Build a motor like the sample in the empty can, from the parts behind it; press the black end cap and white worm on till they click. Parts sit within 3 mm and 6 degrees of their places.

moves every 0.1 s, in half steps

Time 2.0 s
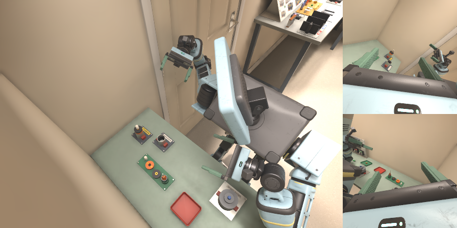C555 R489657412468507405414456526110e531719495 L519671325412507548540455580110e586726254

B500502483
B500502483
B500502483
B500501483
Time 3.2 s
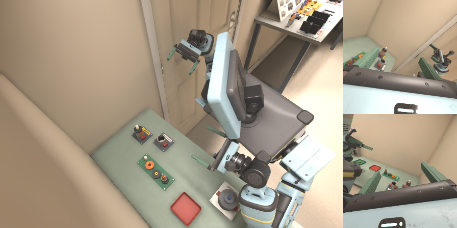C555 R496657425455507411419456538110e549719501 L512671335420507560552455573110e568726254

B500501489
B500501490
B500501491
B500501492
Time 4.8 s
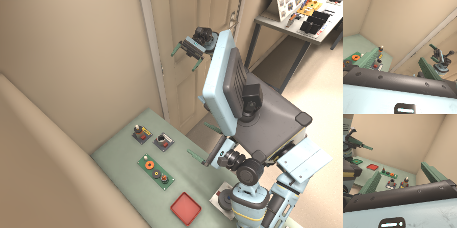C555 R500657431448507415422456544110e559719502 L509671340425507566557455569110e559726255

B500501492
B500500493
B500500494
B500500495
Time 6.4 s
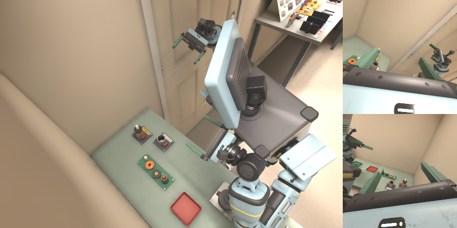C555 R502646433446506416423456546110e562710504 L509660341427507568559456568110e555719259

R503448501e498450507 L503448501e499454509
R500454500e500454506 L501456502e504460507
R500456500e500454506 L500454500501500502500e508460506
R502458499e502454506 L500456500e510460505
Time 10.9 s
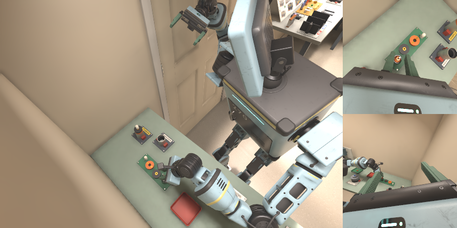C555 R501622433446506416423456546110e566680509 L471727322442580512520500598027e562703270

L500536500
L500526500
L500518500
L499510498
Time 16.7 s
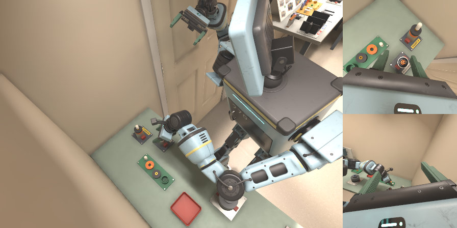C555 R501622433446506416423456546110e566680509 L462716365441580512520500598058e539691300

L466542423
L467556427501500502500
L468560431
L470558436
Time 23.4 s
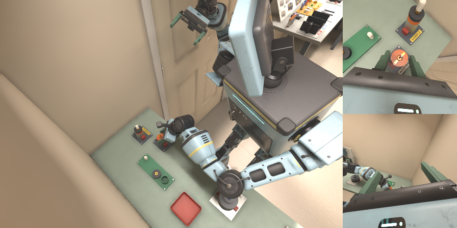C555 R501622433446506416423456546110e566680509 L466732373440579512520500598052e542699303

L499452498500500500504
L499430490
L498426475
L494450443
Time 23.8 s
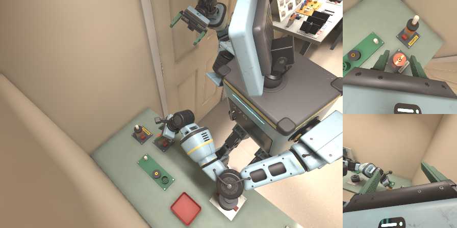C555 R501622433446506416423456546110e566680509 L465719371440579512520500598056e539693301

L488484413500500500504
L486514403
L487532405
L487546411
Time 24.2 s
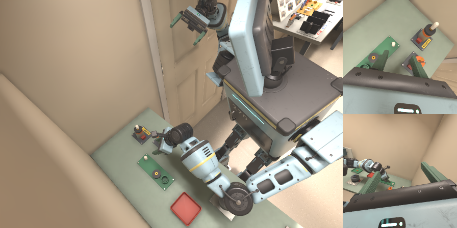C555 R501622432446506416423456546110e566680509 L463720351440579512520500598060e545694287

L488554415
L488560422
L490558434
L494548449499498498500
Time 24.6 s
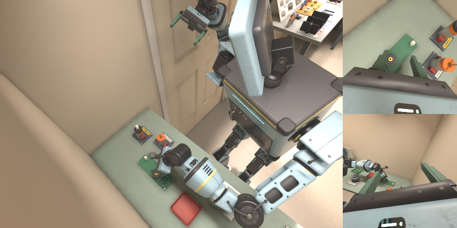C555 R501622432446506416423456546110e566680509 L460732334440579512520500598060e552699279

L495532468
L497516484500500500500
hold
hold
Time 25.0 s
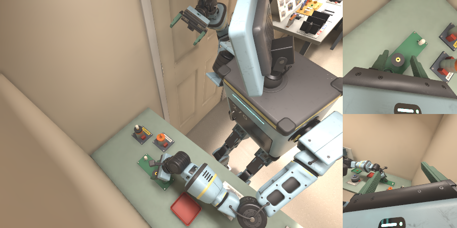C555 R501622433446506416423456546110e566680509 L460737329440579512520500598060e554700277

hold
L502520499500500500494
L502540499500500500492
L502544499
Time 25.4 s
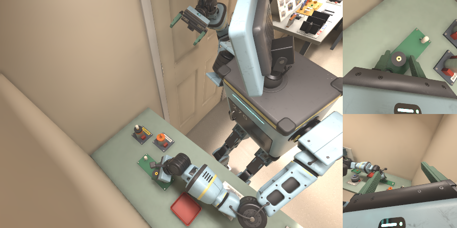C555 R501622433446506416423456546110e566680509 L460741329440579512520500598052e555702278

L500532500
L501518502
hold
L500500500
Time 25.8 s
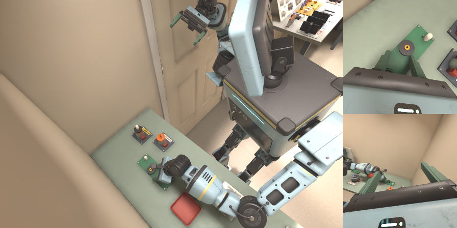C555 R501622433446506416423456546110e566680509 L460746330440579512520500598052e556704278

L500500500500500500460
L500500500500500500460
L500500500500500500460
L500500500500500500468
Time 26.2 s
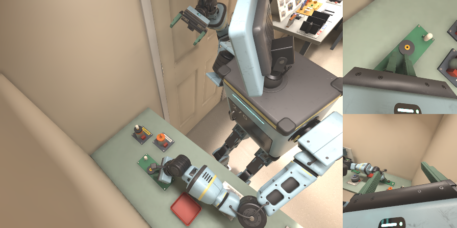C555 R501622433446506416423456546110e566680509 L460746330440579512520500598010e556704278

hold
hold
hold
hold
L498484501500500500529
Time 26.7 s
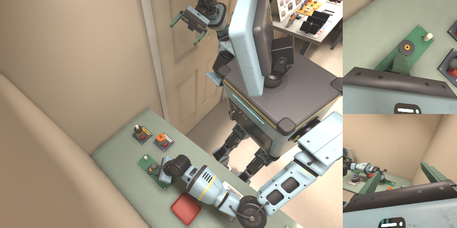C555 R501622433446506416423456546110e566680509 L460745330440579512520500598000e556704278

L495466504500500500540
L482458515500500500540
L470464525500500500540
L468478525500500500527
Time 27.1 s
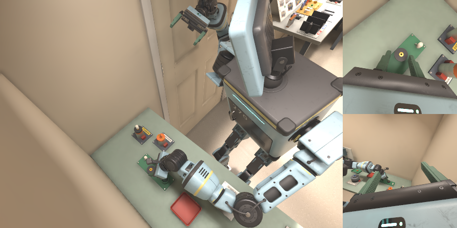C555 R501622433446506416423456546110e566680509 L456737333440579512520500598055e552700281

L475492519
L487498511
hold
hold
hold
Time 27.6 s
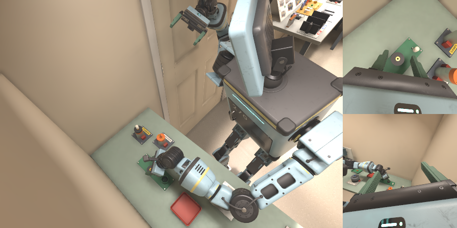C555 R501622432446506416423456546110e566680509 L453737335440579512520500598060e549699284

L499520498501500502493
L497540499501500502492
L499544498
L500532500
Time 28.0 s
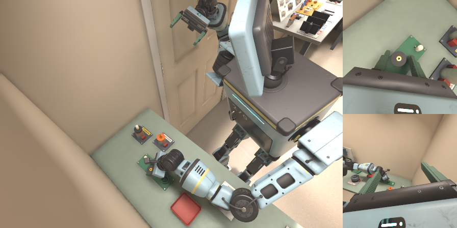C555 R501622432446506416423456546110e566680509 L453743335440579512520500598052e550702285

L500518500
hold
L500502500
L500502500500500500460
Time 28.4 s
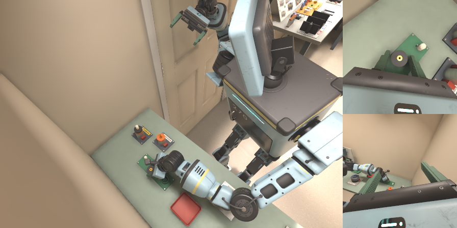C555 R501622433446506416423456546110e566680509 L453746335439579512520500598052e551703286

L500500500500500500460
L500498500500500500460
hold
L500500500
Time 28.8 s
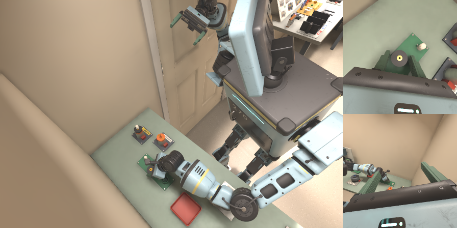C555 R501622433446506416423456546110e566680509 L453745335439579512520500598050e551703286

hold
L500500500500500500460
L500500500500500500490
L500500500500500500490
L500500500500500500490
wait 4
L501478502
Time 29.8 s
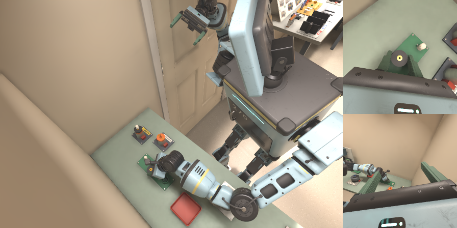C555 R501622433446506416423456546110e566680509 L453745335440579512520500598043e551703286

L502452506
L508432523
L516424541
L521426563
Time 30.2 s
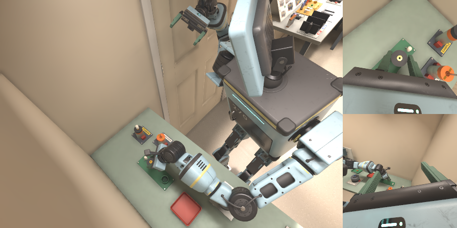C555 R501622432446506416423456546110e566680509 L455730341439578512520500598043e548698285

L526436576499500498500
L529452587
L529460592
L528472590
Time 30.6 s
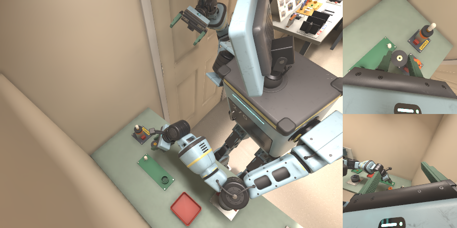C555 R501622433446506416423456546110e566680509 L461720360440579512520500598043e542694294

L528482583
L522490566
L515496545
L508500523
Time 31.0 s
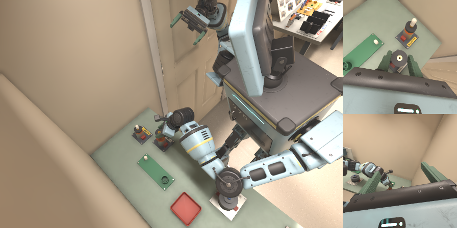C555 R501622433446506416423456546110e566680509 L466718373440579512520500598043e539694303

hold
L499500498
hold
hold
hold
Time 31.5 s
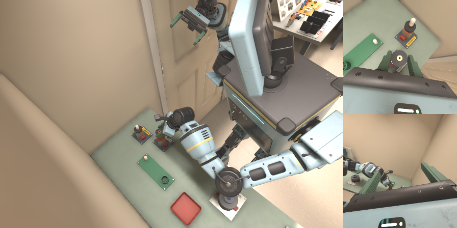C555 R501622433446506416423456546110e566680509 L466718373440579512520500598043e539694303

L500504500
L500510500
L500514500
L500516500
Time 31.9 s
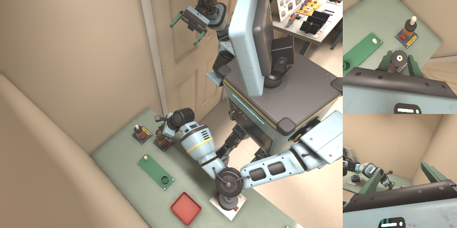C555 R501622433446506416423456546110e566680509 L466720373440579512520500598043e539694303

L500524500
L498530501
L498530501
L500528500
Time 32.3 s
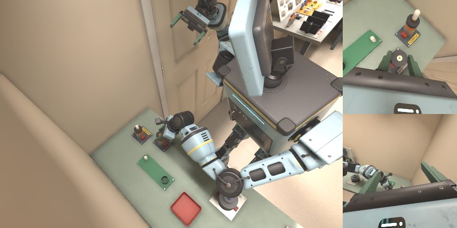C555 R501622433446506416423456546110e566680509 L465725373440579512520500598043e540697303

L500530500
L500528500
L500524500
L500534500
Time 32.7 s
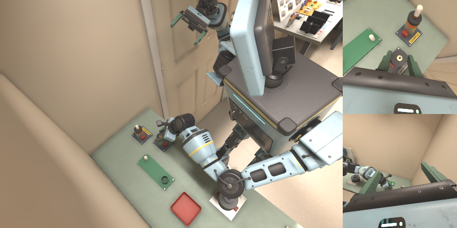C555 R502621432446506416423456546110e566680509 L466729373438578512520500598043e542699303

L500534500
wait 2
L500532500
L500530500
L500520500
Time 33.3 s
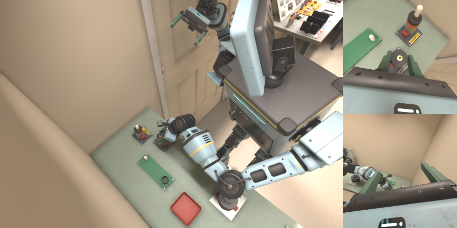C555 R502622432446506416423456546110e566680509 L466729373437577512519500598043e542700303

L500510500
L500504500
L501498502
L501496502
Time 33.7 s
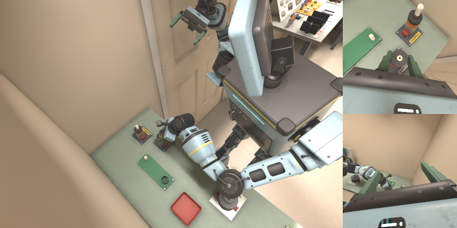C555 R501622433446506416423456546110e566680509 L466729373439579512519500598043e541699303

hold
hold
L500498500500500500510
L500500500
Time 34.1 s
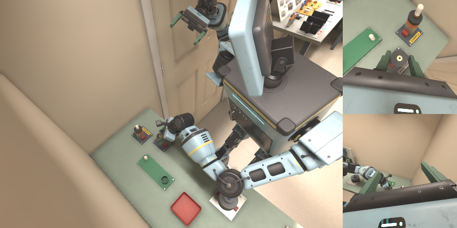C555 R501621433446506416423456546110e566680509 L466729373440579512519500598048e541699304

hold
L500504500
hold
hold
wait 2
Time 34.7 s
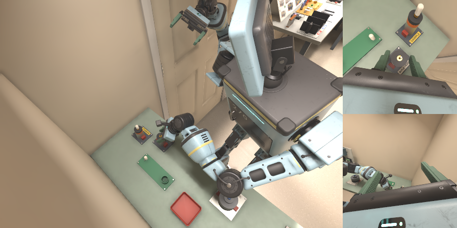C555 R501622433446506416423456546110e566680509 L466729373440579512519500598053e541699304

L500482500500498500496e489474493
L499460496500494500493e480454490
L489444485500490500500e482452491
L473446471500490500490
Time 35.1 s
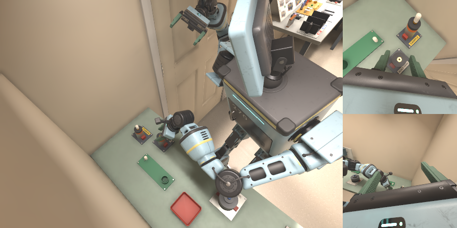C555 R501622433446506416423456546110e566680509 L465724372439579510516500599053e538692302

L454474452500490500500
L445514438502488499500
L445540438502488499500
L450554445500490500500
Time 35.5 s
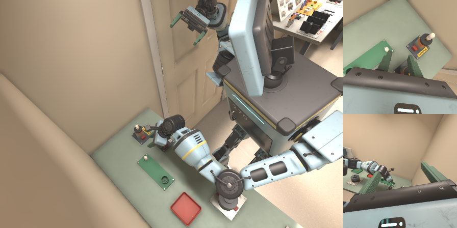C555 R501622432446506416423456546110e566680509 L454722360439579504507500600043e538689300

L457562453499490503500
L466562461499490503500
L476550472500490500500
L485532482500492500500
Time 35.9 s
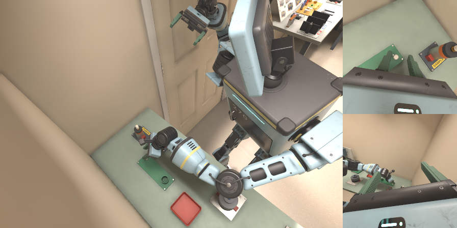C555 R501622433446506416423456546110e566680509 L446735351439579499499500600043e539693302

L493516492500494500500
hold
L500500500
hold
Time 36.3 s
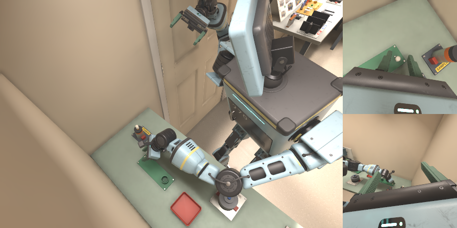C555 R501622433446506416423456546110e566680509 L445737350439579498497500600043e539694303

L500502500500502500488
L500504500501512502500
L499508498501522502487
L499514498500528500500
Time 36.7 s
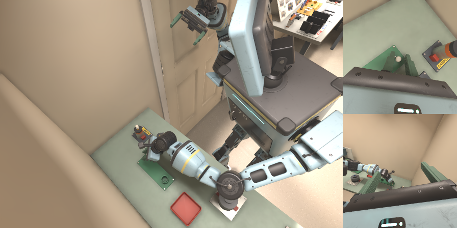C555 R501622433446506416423456546110e566680509 L445738350438578503505500600027e540694301

L501518502500526500500
L501524502500516500500
L500528500
L500520500
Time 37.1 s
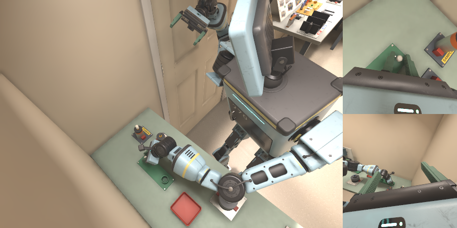C555 R501622433446506416423456546110e566680509 L445743350439579511518500598027e541696299

hold
hold
L500500500500500500473
hold
hold
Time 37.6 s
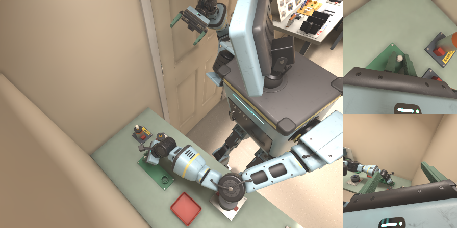C555 R501622433446506416423456546110e566680509 L445744350439579511518500598020e541696299

hold
hold
hold
L500480500
L503458501
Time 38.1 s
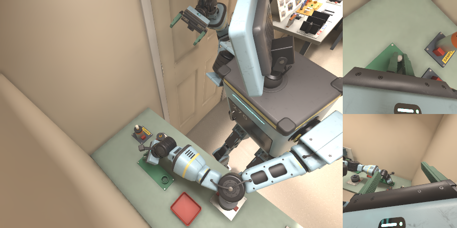C555 R501622433446506416423456546110e566680509 L445742350439579511518500598013e541696299

L510438509
L517428520
L527424531
L537430542
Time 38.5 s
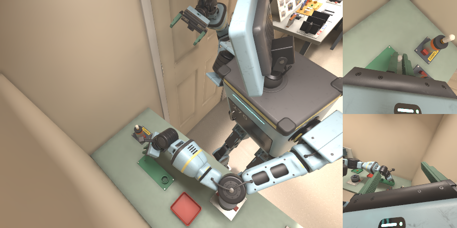C555 R501622433446506416423456546110e566680509 L449727354439578511518500598013e539690297

L547440552
L553452558
L554468560
L548484556
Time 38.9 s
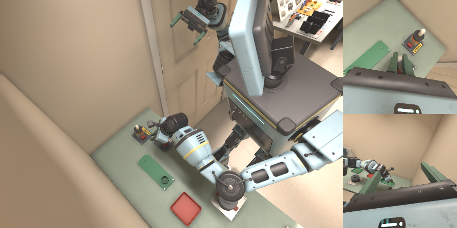C555 R501622433446506416423456546110e566680509 L460716366439578511518500598013e538687299

L538494544
L527502529
L513504515
hold
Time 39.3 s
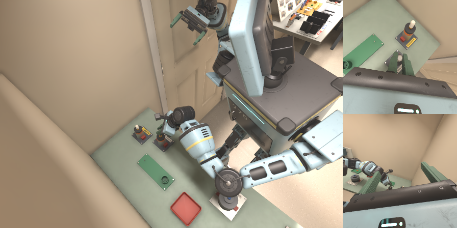C555 R501622433446506416423456546110e566680509 L466716373439578511518500598013e537688302

hold
hold
L500504500
L498510501
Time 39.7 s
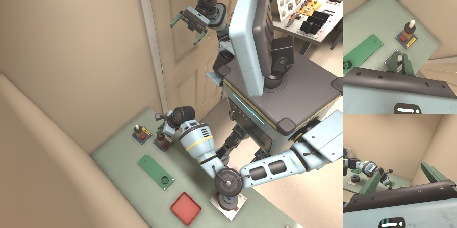C555 R501622433446506416423456546110e566680509 L466716373439578511518500598013e537688302

L497516499
L500516500
L500516500
L500518500
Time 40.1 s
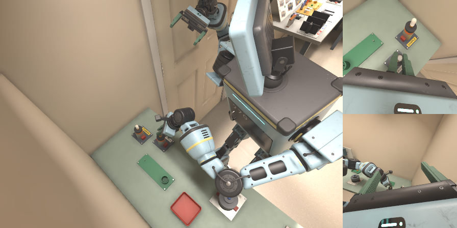C555 R501622432446506416423456546110e566680509 L466719373439578511518500598013e538690302

L500526500499500498500
L498522501
L500518500
L502522499
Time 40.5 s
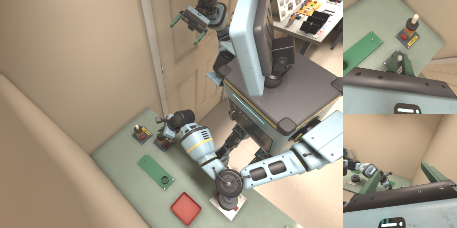C555 R501621432446506416423456546110e566680509 L466722373438578511518500598013e538691302

L500530500
L500538500
L500538500
hold
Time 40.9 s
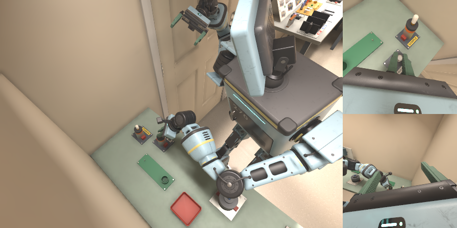C555 R502622432446506416423456546110e566680509 L466723373436576511518500598013e539692301

hold
L500524500
L500510500
L500502500
L500494500
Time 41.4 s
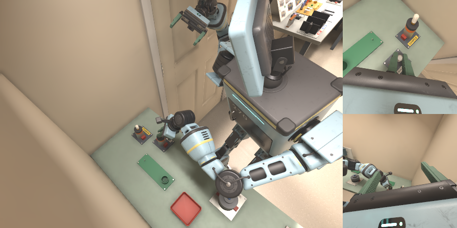C555 R501622433446506416423456546110e566680509 L465723373438578511518500598013e538692301

L500492500
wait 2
L503496501
hold
L503500501
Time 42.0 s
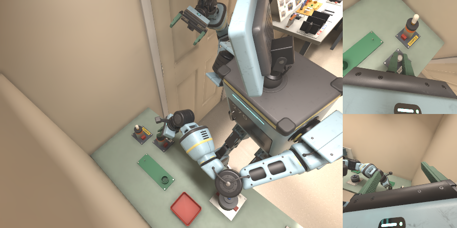C555 R501622433446506416423456546110e566680509 L465722373439579511518500598013e538691302

L503504501500500500517
L503506501
hold
hold
